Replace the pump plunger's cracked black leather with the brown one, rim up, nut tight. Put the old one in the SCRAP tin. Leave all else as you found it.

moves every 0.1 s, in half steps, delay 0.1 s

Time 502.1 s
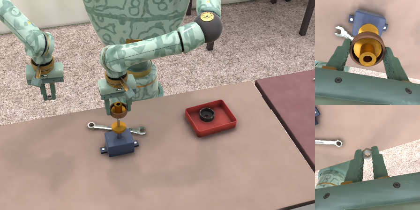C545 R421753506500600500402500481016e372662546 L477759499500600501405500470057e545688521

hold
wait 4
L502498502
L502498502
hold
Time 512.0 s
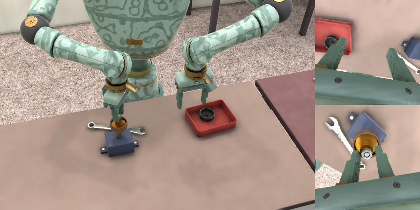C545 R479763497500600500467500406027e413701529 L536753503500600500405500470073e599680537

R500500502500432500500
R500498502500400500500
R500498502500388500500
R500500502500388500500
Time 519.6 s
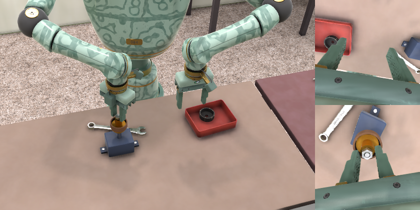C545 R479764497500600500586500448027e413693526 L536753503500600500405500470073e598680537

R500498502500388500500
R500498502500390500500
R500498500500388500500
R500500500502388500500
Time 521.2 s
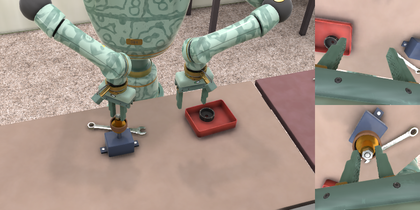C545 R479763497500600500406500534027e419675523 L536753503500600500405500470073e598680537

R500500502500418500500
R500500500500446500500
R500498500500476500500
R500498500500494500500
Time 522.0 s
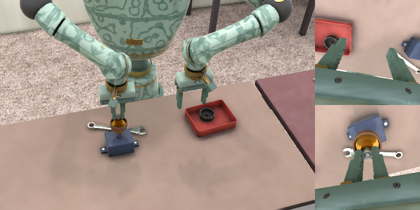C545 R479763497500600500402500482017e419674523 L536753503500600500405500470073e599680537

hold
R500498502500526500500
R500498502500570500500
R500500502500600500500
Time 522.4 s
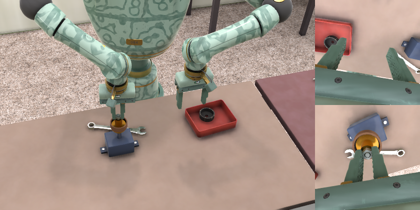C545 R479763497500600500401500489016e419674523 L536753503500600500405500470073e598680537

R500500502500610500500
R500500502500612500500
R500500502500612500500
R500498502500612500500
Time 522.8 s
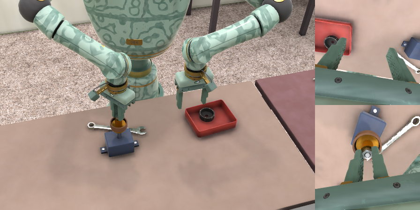C545 R479763497500600500429500570016e418677523 L536753503500600500405500470073e599680537

R500498500500610500500
R500498500502612500500
R500498500500612500500
R500498500500612500500
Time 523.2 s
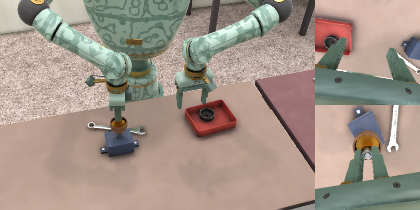C545 R479764497500600500504500600016e416680523 L536753503500600500405500470073e599680537

R500498500500612500500
R500498500500612500500
R500498500500612500500
R500498500500612500500
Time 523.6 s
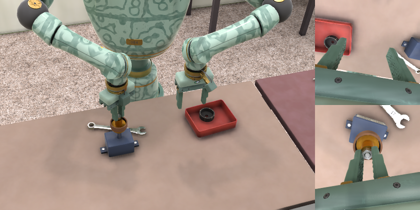C545 R479764497500600500576500565016e415684524 L536753503500600500405500470073e599680537

R500498500500612500500
R500498500500612500500
R500498500498612500500
R500498500498612500500
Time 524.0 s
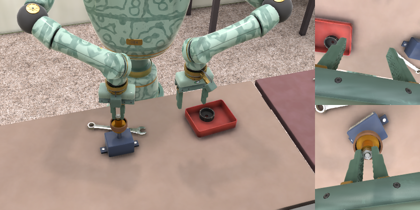C545 R479764497500600500599500487016e414688525 L536753503500600500405500470073e599680537

R500498500500612500500
R500498500500610500500
R500498498500612500500
R500498498500610500500
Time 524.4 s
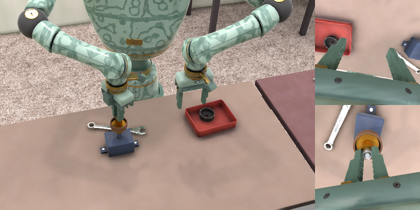C545 R479764497500600500557500418016e413694526 L536753503500600500405500470073e599680537

R500498498498612500500
R500498498498602500500
R500498498498582500500
R500498498498556500500
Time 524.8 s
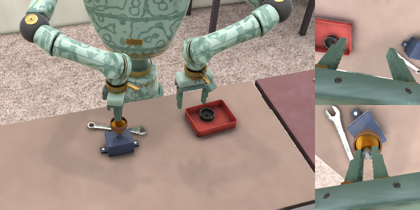C545 R479764497500600500484500401016e413699528 L536753503500600500405500470073e599680537

R500498498498526500500
hold
hold
R500498498500498500511
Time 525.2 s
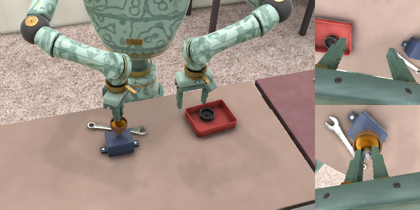C545 R479764497500600500466500406016e413701529 L536753503500600500405500470073e599680537

hold
hold
hold
R500500502498492500500
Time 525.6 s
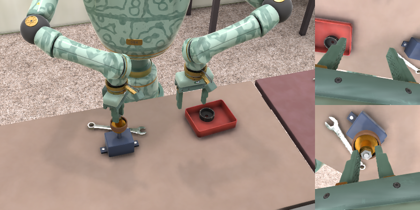C545 R479764497500600500466500406027e413701529 L536753503500600500405500470073e599680537

R500500502498454500500
R500500502500412500500
R500498502502392500500
R500498502502388500500
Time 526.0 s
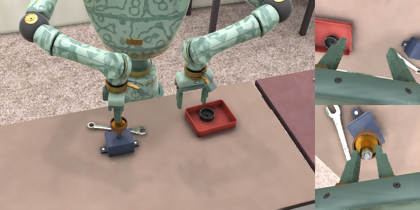C545 R479764497500600500510500400027e413698528 L536753503500600500405500470073e598680537

R500500502500388500500
R500500502500388500500
R500498502500388500500
R500498500500388500500
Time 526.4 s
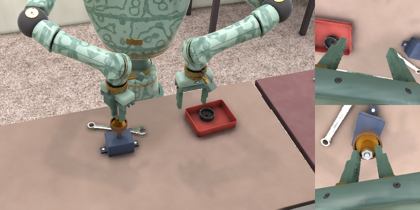C545 R479764497500600500580500440027e413693526 L536753503500600500405500470073e598680537

R500498502500388500500
R500498502500388500500
R500498502500388500500
R500500500500388500500e506484496
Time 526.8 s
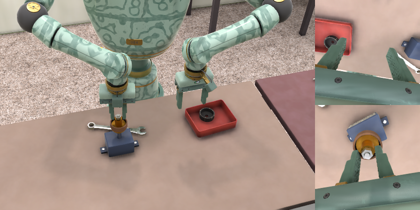C545 R479764497500600500598500518027e414687525 L536753503500600500405500470073e598680537

R500500500500388500500
R498500502500388500500
R500498502500388500500
R500498502502390500500
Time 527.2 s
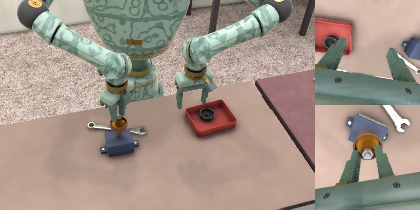C545 R479764497500600500552500585027e415683524 L536753503500600500405500470073e598680537

R500498500502390500500
R500500500500388500500
R500498500500388500500
R500498502500388500500
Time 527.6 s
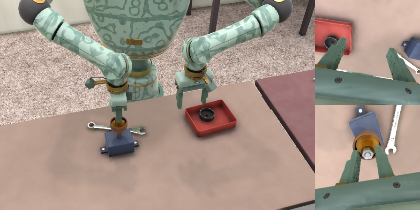C545 R479764497500600500472500596027e417679523 L536753503500600500405500470073e598680537

R500498502500388498500
R500500502502390500500
R498500500500388500500
R500500500500392500500
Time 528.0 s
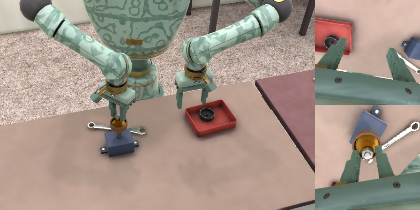C545 R479764497500600500410500544027e419676523 L536753503500600500405500470073e598680537

R500500502500408500500
R500498502500428500500
R500498500500460500500
hold
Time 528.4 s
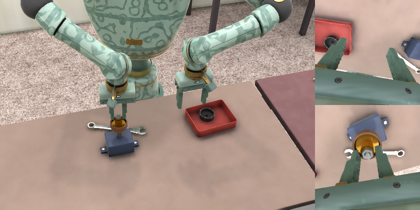C545 R479764497500600500401500484027e420673522 L536753503500600500405500470073e598680537

hold
R500500502500502500473
hold
hold
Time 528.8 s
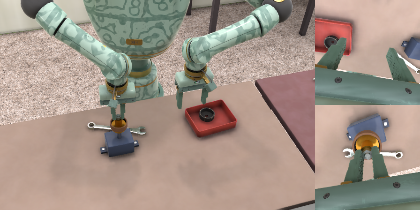C545 R479764497500600500402500482016e420673522 L536753503500600500405500470073e598680537

hold
R500498502500508500500
R500498502500546500500
R500500502500588500500
R500500502500606500500
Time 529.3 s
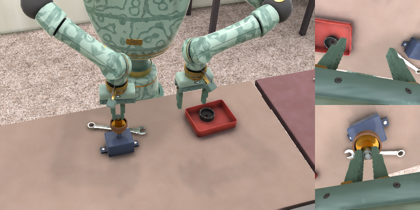C545 R479764497500600500400500496016e420674522 L536753503500600500405500470073e598680537

R500500502500610500500e490520502
R500500502500612500500
R500500502500612500500
R500500502500612500500
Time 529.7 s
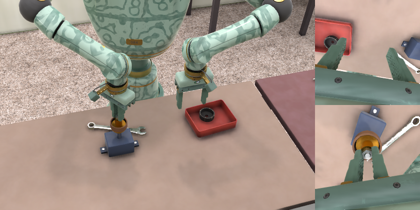C545 R479764497500600500429500570016e418677523 L536753503500600500405500470073e599680537

R500498502500612500500
R500498502500610500500
R500498502500612500500
R500498500500612500500
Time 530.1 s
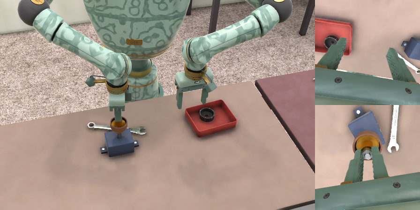C545 R479764497500600500504500600016e416680523 L536753503500600500405500470073e599680537

R500498500500612500500
R500498500500612500500
R500498500500612500500
R500498500500612500500
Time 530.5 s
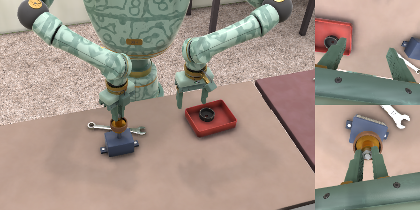C545 R479764497500600500576500565016e415684524 L536753503500600500405500470073e599680537

R500498500500612500500
R500498500498612500500
R500498500498612500500
R500498500498612500500
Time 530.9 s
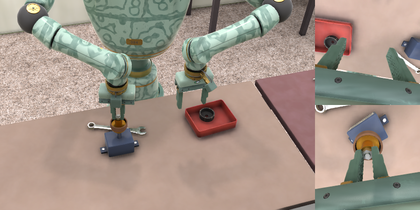C545 R479764497500600500599500487016e414689525 L536753503500600500405500470073e599680537

R500498500500612500500
R500498500500612500500
R500498500498612500500
R500498500498612500500
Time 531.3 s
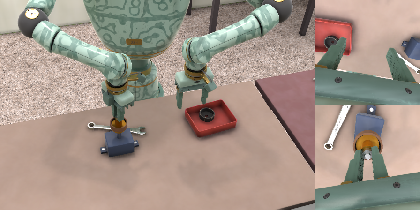C545 R479764497500600500557500418016e413694526 L536753503500600500405500470073e599680537

R500498498498608500500
R500498498498592500500
R500498498498570498500
R500498500498538498500
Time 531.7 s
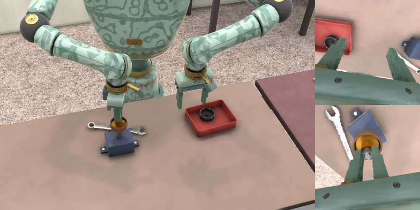C545 R479764497500600500483500401016e413700528 L536753503500600500405500470073e599680537

R500498500500514500500
R500498500500502500500
hold
R500498500500498500511
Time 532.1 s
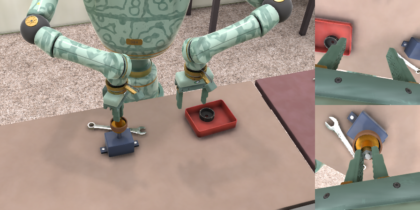C545 R479764497500600500466500406016e413701529 L536753503500600500405500470073e598680537

hold
R500498500
hold
R500500502500494500500
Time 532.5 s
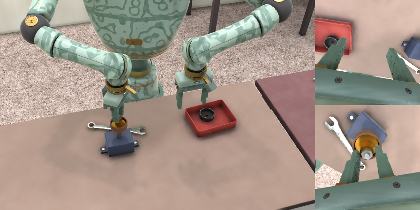C545 R479764497500600500467500406027e413701529 L536753503500600500405500470073e598680537

R500500502500456500500
R500500502500416500500
R500500502500398500500
R500498500500394500500
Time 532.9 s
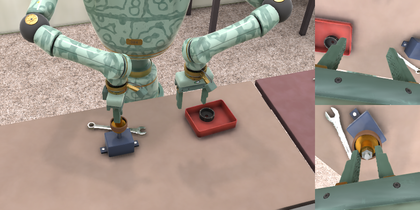C545 R479764497500600500498500400027e413698528 L536753503500600500405500470073e598680537

R500498500500394500500
R500500502500394500500
R500500502500394500500
R500498502500394500500
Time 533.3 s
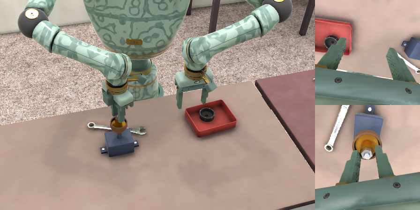C545 R479764497500600500569500428027e413693526 L536753503500600500405500470073e598680537

R500498502500392500500
R500498502500392500500
R500498500500392500500
R500498500500394500500
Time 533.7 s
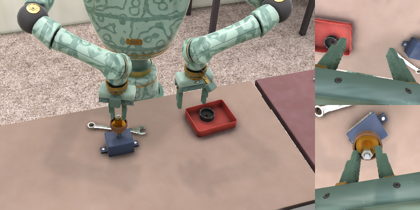C545 R479764497500600500600500499027e414688525 L536753503500600500405500470073e598680537

R498500500500394500500
R498500502500394500500
R500498502500394500500
R500498502500392500500
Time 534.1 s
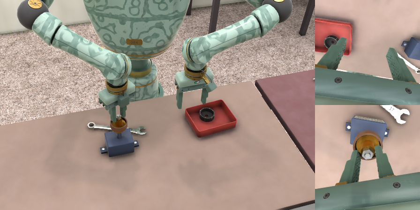C545 R479764497500600500571500570027e415683524 L536753503500600500405500470073e598680537

R500498500500392500500
R500500500502394500500e506490498
R500500500500394500500
R500500502500398500500
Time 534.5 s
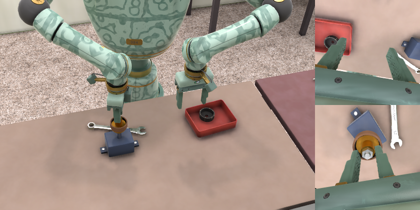C545 R479764497500600500499500600027e417680523 L536753503500600500405500470073e598680537

R500498502500414500500
R500498502500436500500
R500498502500464500500
R500498500500488500500
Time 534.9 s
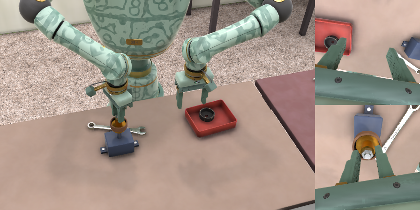C545 R479764497500600500440500580027e418677523 L536753503500600500405500470073e599680537

R500500500500498500500
R500500502500500500473
hold
hold
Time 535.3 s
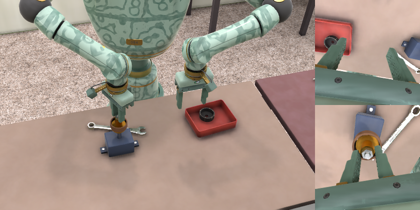C545 R479764497500600500435500576017e418677523 L536753503500600500405500470073e599680537

hold
R500498500500508500500
R500498500500544500500
R500498500500582500500
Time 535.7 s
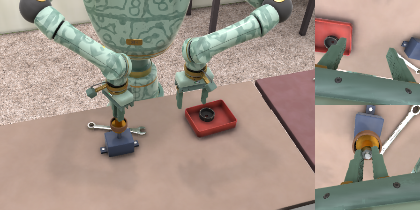C545 R479764497500600500440500580016e418677523 L536753503500600500405500470073e599680537

R500498500500602500500
R498498502500604500500
R498498502500606500500
R500498502500606500500
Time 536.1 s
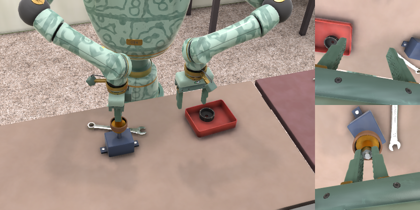C545 R479764497500600500509500600016e417680523 L536753503500600500405500470073e599680537

R500498502500606500500
R500498502500604500500
R500498502500606500500
R500498502500606500500
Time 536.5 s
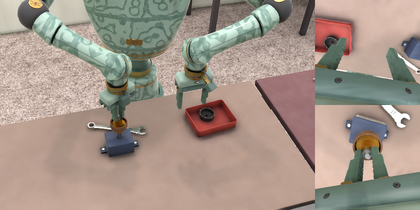C545 R479764497500600500577500564016e416683524 L536753503500600500405500470073e599680537

R500498502500606500500
R500498502500606500500
R500498502500606500500
R500498502500606500500
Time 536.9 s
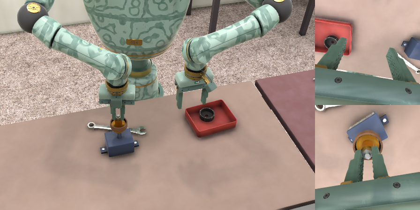C545 R479764497500600500599500490016e414688525 L536753503500600500405500470073e599680537

R500498502500604500500
R500498502500602500500e496530508
R502498502498586500500
R502498502498568500500
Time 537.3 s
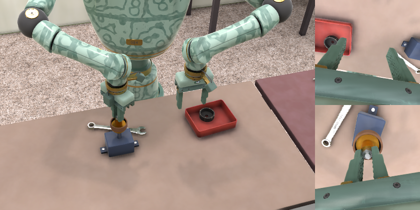C545 R478764497500600500566500425016e413693526 L536753503500600500405500470073e599680537

R502498500500560498500
R502498500500556498500
R502498500500552500500
R502498500500550500500
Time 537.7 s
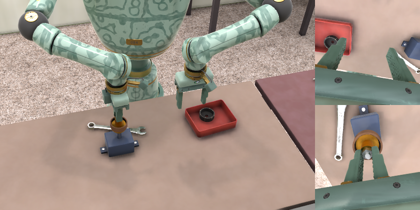C545 R478764497500600500534500406017e413696527 L536753503500600500405500470073e599680537

R500498500500544500500
R500498500500538500500
R500498500500532500500
R500498500498524500500
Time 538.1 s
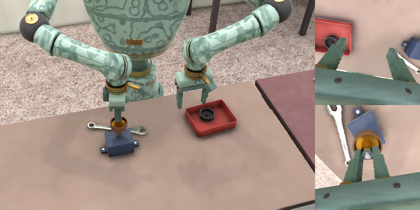C545 R479764497500600500502500400019e413698528 L536753503500600500405500470073e599680537

R500498500498514500500
hold
hold
R500498500500502500515
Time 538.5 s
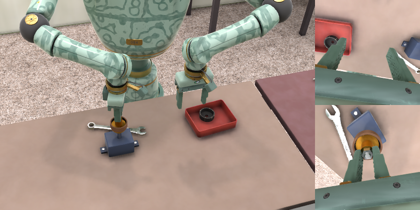C545 R479764497500600500494500400019e413699528 L536753503500600500405500470073e599680537

hold
hold
hold
R500498502
R500482502
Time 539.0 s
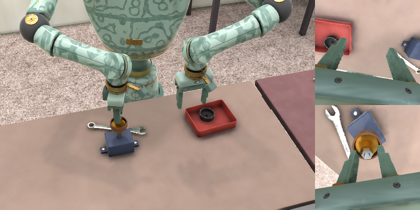C545 R479764497500600500493500400034e413699528 L536753503500600500405500470073e599680537

R500462500500500500540
R500440500500500500540
R500428500500500500529
R500436500
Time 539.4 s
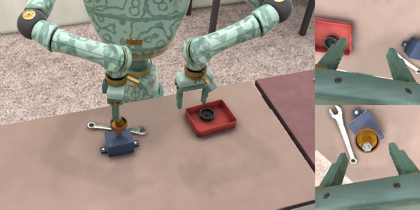C545 R479755497500600500493500400081e412695527 L536753503500600500405500470073e599680537

R500456502
R500478502
hold
hold
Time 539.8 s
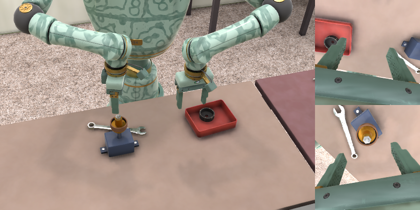C545 R479747497500600500493500400080e411689526 L536753503500600500405500470073e599680537

hold
hold
hold
hold
